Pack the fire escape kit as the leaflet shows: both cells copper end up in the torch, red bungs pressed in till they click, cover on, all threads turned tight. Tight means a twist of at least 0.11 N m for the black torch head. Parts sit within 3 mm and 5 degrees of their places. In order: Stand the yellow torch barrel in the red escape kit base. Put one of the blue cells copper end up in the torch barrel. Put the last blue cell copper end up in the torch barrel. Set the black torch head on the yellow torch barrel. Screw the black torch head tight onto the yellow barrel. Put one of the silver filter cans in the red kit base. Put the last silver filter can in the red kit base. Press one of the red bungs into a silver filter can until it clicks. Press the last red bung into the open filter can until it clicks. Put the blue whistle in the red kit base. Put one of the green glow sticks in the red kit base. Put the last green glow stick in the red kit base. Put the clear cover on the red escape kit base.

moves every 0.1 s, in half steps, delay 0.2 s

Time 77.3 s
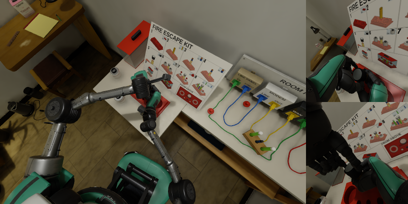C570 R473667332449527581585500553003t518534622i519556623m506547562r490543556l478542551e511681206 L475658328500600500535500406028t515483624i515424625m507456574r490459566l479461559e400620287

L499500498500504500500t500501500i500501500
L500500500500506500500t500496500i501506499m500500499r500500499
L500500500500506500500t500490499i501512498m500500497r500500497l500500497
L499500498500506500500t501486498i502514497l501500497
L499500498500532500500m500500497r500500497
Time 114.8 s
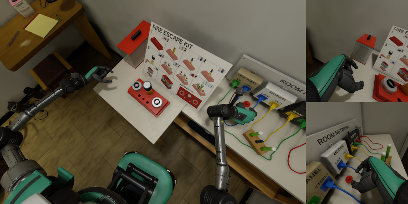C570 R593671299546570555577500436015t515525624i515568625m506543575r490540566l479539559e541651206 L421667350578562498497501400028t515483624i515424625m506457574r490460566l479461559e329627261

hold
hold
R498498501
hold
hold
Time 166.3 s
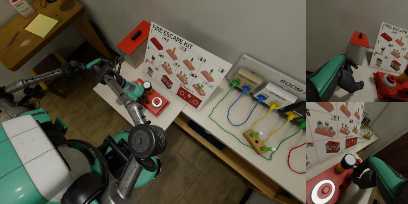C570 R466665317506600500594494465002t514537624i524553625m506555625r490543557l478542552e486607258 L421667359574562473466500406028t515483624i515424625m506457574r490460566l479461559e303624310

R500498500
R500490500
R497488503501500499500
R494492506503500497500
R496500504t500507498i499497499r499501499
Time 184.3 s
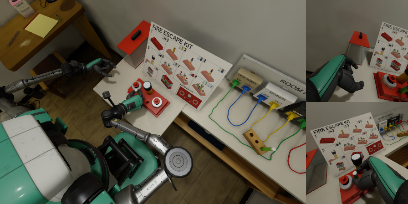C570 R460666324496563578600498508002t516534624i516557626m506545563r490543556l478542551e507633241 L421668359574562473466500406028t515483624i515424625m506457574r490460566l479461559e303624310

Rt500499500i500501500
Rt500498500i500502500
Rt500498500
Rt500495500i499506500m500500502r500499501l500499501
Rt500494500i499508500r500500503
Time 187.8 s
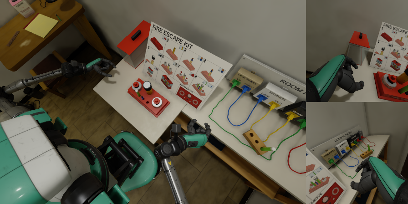C570 R539655274532561572592499460020t515522625i515571626m507543574r490540566l478539560e514627167 L421668359574561473466500406028t515483624i515424625m506457574r490460566l479461559e303624310

R592500440501512499500
R592500437501512499500
R592498437500514500500
R593498439500514500500
R592500440500514500500
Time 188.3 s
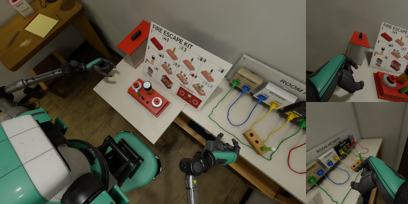C570 R564655258540561569586500450020t515522625i515571626m507543574r490540566l478539560e507626155 L421667359574561473466500406028t515483624i515424625m506457574r490460566l479461559e303624310

R591500438500514500500
R592498440501514499500
R590502444501512499500
R577514471500510500500
R558524500
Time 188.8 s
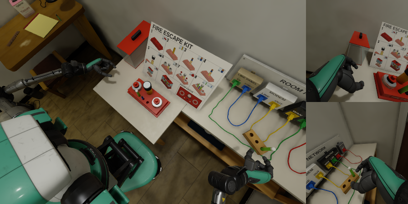C570 R589655243548560564580500440020t515522625i515571626m507543574r490540566l478539560e506626152 L421667359574561473466500406028t515483624i515424625m506457574r490460566l479461559e303624310

R531520512
R510508507
hold
hold
hold
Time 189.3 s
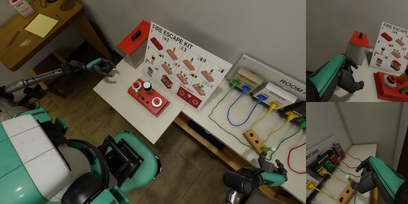C570 R597659243549561563578500438020t515522625i515571626m507543574r490540566l478539560e509627157 L421668359574562473466500406028t515483624i515424625m506457574r490460566l479461559e303624310

R511512512
R521524522499502499500t500504500i500497500
R525530526t500506499i500495499r500500499
R525528526t500503500i500497500r500501500
R522526526t500504499i500496499
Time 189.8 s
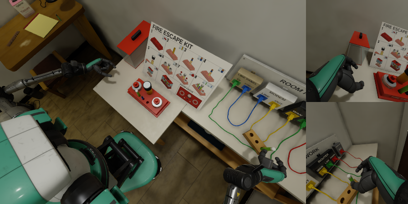C570 R601663247550561562578500437015t515525624i515568625m507543574r490540566l478539560e512628161 L421668359574562473466500406028t515483624i515424625m506457574r490460566l479461559e303624310

R518522522t500499500i500500501r500500501
R510512513t500499500i500501500
Ri500501500
hold
Rt500502500i500497500
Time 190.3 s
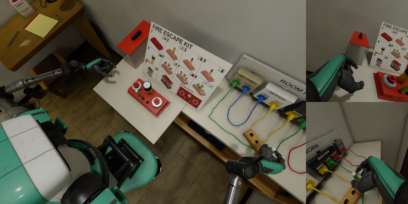C570 R605668251550561562578500437014t515526624i515567625m507543574r490540567l478539560e514630167 L421668359574562473466500406028t515483624i515424625m506457574r490460566l479461559e303624310

Rt500504500i500495500
hold
Rt500504500i500495500
Rt500503500i500495500
Rt500503500i501495500
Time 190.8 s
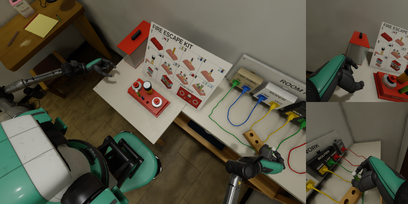C570 R605668251550561562578500437007t515530624i515562625m507543574r490540567l478539560e514630167 L421668359574562473466500406028t515483624i515424625m506457574r490460566l479461559e303624310

Rt500503500i501495500
Rt500502499i500497499r500500499
Rt501506498i501493497m500500498r500500497l501500498
Rt501508498i501492497m500500497
Rt501509498m500500497r500500497l501500497
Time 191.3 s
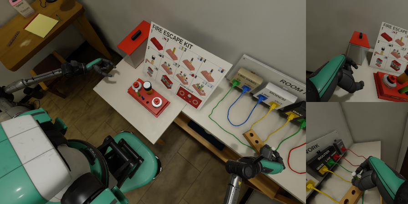C570 R605668251550561562578500437004t515532624i516558625m507543574r490540565l479539559e514630167 L421668359574562473466500406028t515483624i515424625m506457574r490460566l479461559e303624310

Rm500500497r500500497
Rm500500497r500500497l500500498
Rm500500497r500500497l500500498
hold
R500498500i501492497m500500497r500500497l500501498
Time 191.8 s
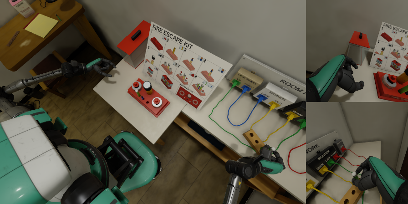C570 R605668251550561562578500437003t515533624i516558625m507544569r490540561l479539555e514630167 L421668359574562473466500406028t515483624i515424625m506457574r490460566l479461559e303624310

R500486500
R500474500m500500497r500501498l500501498
R500466500
R500462500m500500497r500501498l500501498
R493454504500498500500
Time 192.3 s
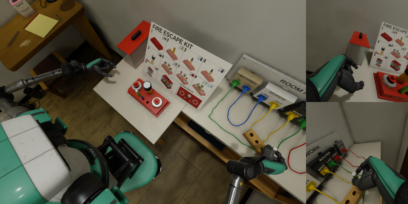C570 R605663251550561562578500437003t515533624i516558625m507544565r490541558l479541553e514629166 L421668359574562473466500406028t515483624i515424625m506457574r490460566l479461559e303624310

R483440508500496500500
R466424516500492500500i501492498m500501499r499502499
R447420523500488500500
R431428532500484500500
R420444538500484500500
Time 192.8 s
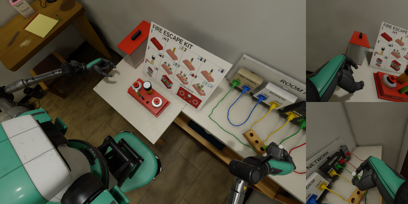C570 R597647254547561564581500442003t515533624i516558626m507545562r490542556l478541551e513627164 L421668359574562473466500406028t515483624i515424625m506457574r490460566l479461559e303624310

R413462542500484500500
R408476546501484501500
R404486547501484501500
R404492547500484500500
R404498547500484500500e506494506
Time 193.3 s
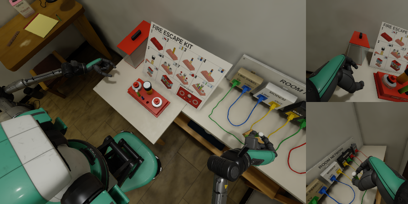C570 R574637265537561571589500454003t515533624i516558626m507545562r490543556l478541551e512625162 L421668359574562473466500406028t515483624i515424625m506457574r490460566l479461559e303624310

R403500546501484501500
R403498546501484501500
R403500546499484501500
R404500547499486501500
R404500547500486500500
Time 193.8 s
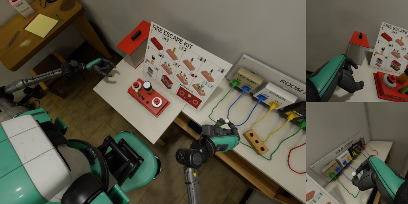C570 R547637277527561575594500467003t515533624i516558626m507545562r490543556l478541551e514625166 L421667359574562473466500406028t515483624i515424625m506457574r490460566l479461559e303624310

R404500547500484500500e517494547
R403500546500484500500e517490553
R403498546501486501500
R403498546501486501500
R404500547499484501500
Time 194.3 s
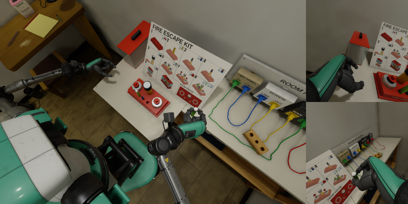C570 R521637289517560578598499479003t515533624i516558626m507545562r490543556l478541551e519624180 L421667359574562473466500406028t515483624i515424625m506457574r490460566l479461559e303624310

R404502547499484501500e509492582
R403504546500484500500e505490584
R403506546500484500500e499494589
R404514544500484500500e495500588
R407522544500484500500e489504587
